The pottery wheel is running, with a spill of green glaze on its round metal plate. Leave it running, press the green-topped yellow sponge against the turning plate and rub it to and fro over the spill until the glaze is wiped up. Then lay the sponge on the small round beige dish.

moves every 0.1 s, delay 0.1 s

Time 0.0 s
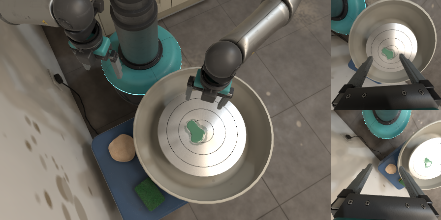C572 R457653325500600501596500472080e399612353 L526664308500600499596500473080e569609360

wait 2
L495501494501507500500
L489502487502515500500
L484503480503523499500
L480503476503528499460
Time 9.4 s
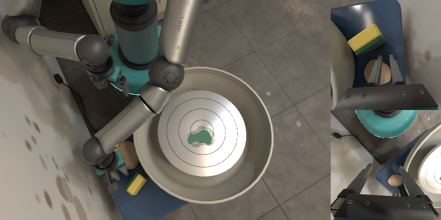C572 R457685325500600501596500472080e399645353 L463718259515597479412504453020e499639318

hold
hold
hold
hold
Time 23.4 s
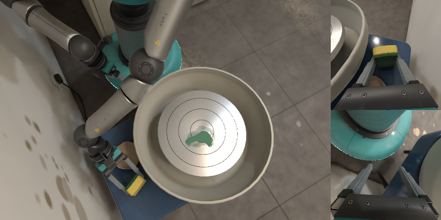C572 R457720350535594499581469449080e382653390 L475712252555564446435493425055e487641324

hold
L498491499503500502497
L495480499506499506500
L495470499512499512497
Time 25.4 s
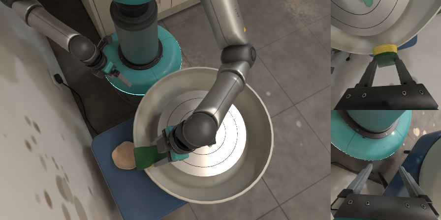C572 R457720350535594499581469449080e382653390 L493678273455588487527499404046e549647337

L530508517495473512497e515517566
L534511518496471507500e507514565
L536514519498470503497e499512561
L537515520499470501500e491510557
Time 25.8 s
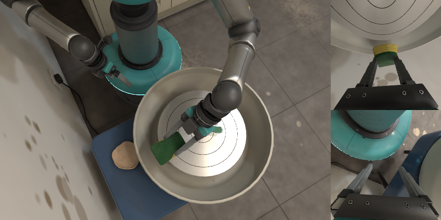C572 R457720350535594499581469449080e382653390 L505681280450577461562500422045e556655365

L538516520500470499497e484508553
L536517520501473499500e480506546
L531516518501477500497
L524513514500483500500
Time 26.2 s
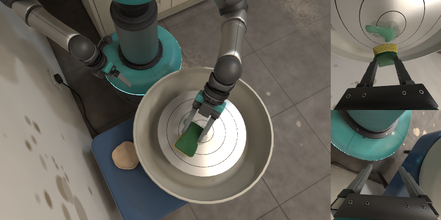C572 R457720350535594499581470449080e382653390 L521687289471576443589500455043e550658388

L518510511500489499497
L510506506500495499500
L503502502500498500497
hold
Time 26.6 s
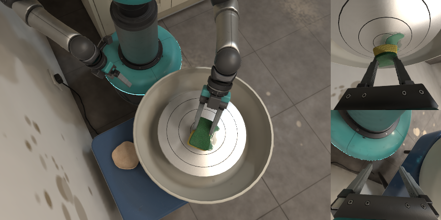C572 R457720350535594499581470449080e382653390 L529692293482577438596500472042e545659397

L499500500500500500497
hold
hold
hold
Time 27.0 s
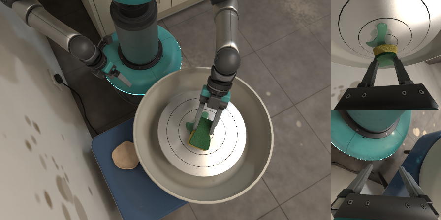C572 R457720350535594499581469449080e382653390 L529692294482576438596500473040e545659397

hold
hold
hold
hold
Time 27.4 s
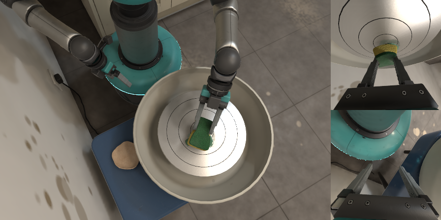C572 R457720350535594499581469449080e382653390 L529692293482576438596500472040e545659397

hold
hold
hold
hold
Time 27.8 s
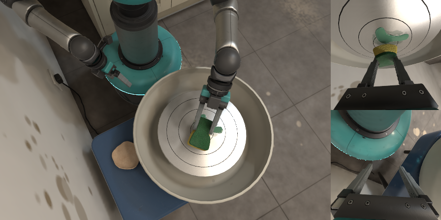C572 R457720350535594499581469449080e382653390 L529692293482576438596500472040e545659397

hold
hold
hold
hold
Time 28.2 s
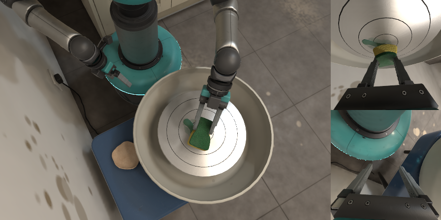C572 R457720350535594499581469449080e382653390 L529692293482576438596500472040e545659397

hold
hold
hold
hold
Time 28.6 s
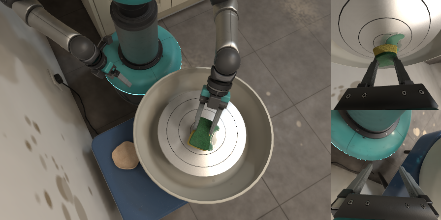C572 R457720350535594499581469449080e382653390 L529692293482576438596500472040e545659397

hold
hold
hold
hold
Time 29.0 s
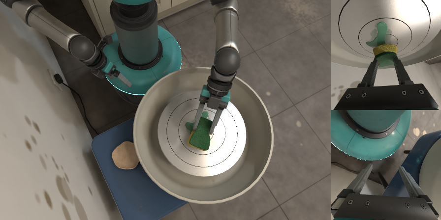C572 R457720350535594499581469449080e382653390 L529692293482576438596500472040e545659397

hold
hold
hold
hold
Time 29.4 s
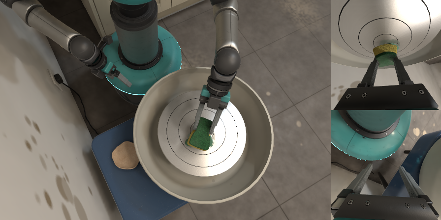C572 R457720350535594499581469449080e382653390 L529692293482576438596500472040e545659397

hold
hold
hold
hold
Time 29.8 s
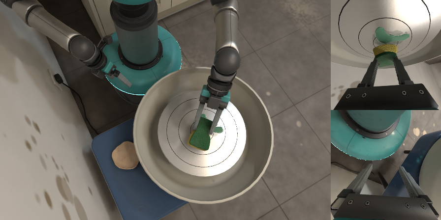C572 R457720350535594499581469449080e382653390 L529692293482576438596500472040e545659397

L501510499
L502519499
L502520500
L500514499
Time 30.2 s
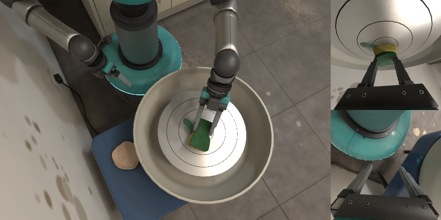C572 R457720350535594499581469449080e382653390 L530695293482577438596500472040e544659397

L498508493
L496504486
L493503478
L491502472
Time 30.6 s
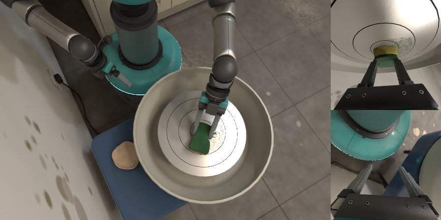C572 R457720350535594499581469449080e382653390 L529699291482576438596500473041e543660395

L491502474
L493502482
L497502497
L502502511
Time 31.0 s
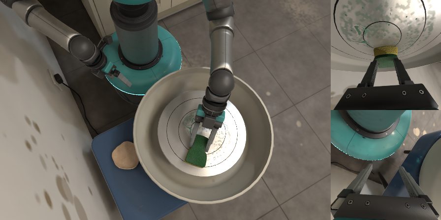C572 R457720350535594499581469449080e382653390 L526699280483576438596500473041e542663384

L506502523
L508502529
L507502527
L505502519e500495518
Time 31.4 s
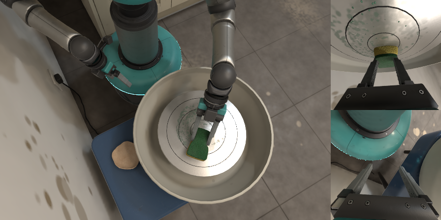C572 R457720350535594499581469449080e382653390 L529699288483576437596499473041e543661392

L500502505e498500503
L496502491e498504489
L493502478e497508476
L491502472
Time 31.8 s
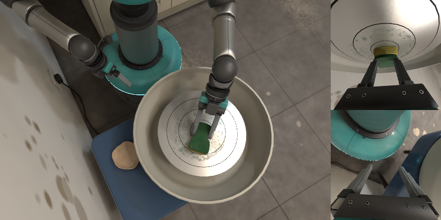C572 R457720350535594499581469449080e382653390 L529699290482576438596500473041e543660395

L491502474
L494502482
L498502497
L502502511
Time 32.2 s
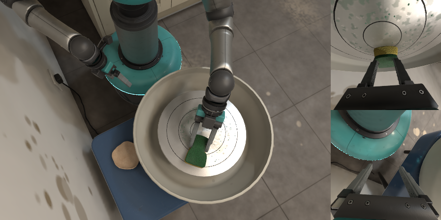C572 R457720350535594499581469449080e382653390 L526699280483576438596500473041e542663384

L505502524
L507502529
L507502527
L505502519
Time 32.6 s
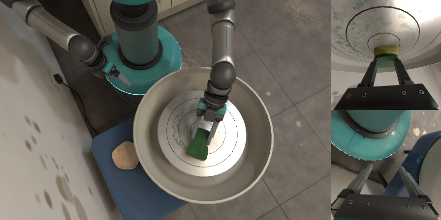C572 R457720350535594499581469449080e382653390 L528699288483576437596499473041e543661392

L501502505
L497502491
L493502478
L490502472
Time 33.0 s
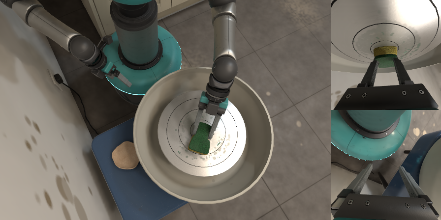C572 R457720350535594499581469449080e382653390 L529699290482576438596500473041e543660395

L491502474
L494502483
L498502497
L502502511e499499510
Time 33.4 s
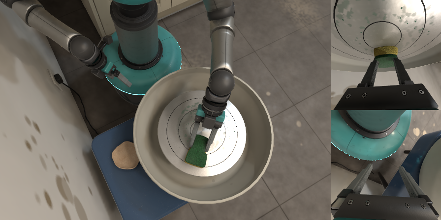C572 R457720350535594499581469449080e382653390 L527699281483576438596500473041e542663384

L506502523e500495522
L507502529
L507502527
L504502520
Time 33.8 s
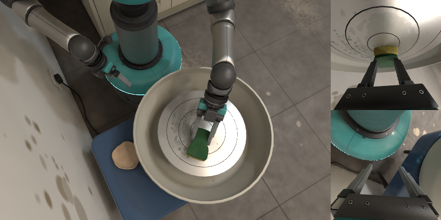C572 R457720350535594499581469449080e382653390 L529699288483576437596499473041e543661392

L500502505
L497502490
L493502478
L491502472
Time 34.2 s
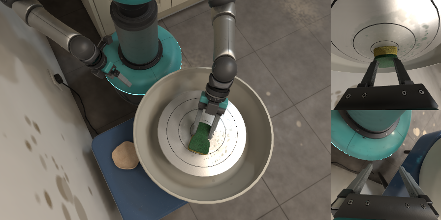C572 R457720350535594499581469449080e382653390 L529699290482576438596500473041e543660395

L491502474
L494502481
L496502491
L498502497
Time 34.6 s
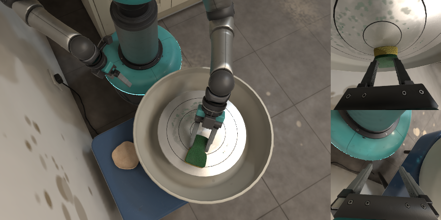C572 R457720350535594499581469449080e382653390 L526699280483576438596500473041e542663384

hold
hold
hold
L499502501
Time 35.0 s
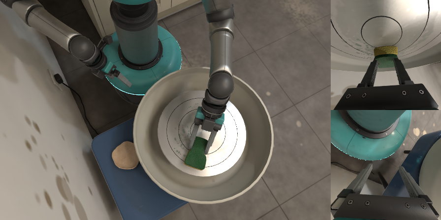C572 R457720350535594499581469449080e382653390 L526699279482576437596500473041e542663383

hold
hold
hold
hold
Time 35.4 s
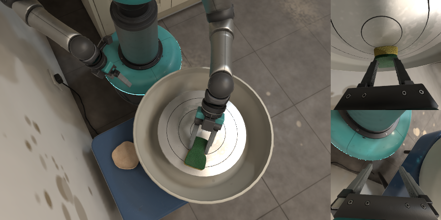C572 R457720350535594499581469449080e382653390 L526699279483576437596500473041e542663383

hold
hold
hold
hold
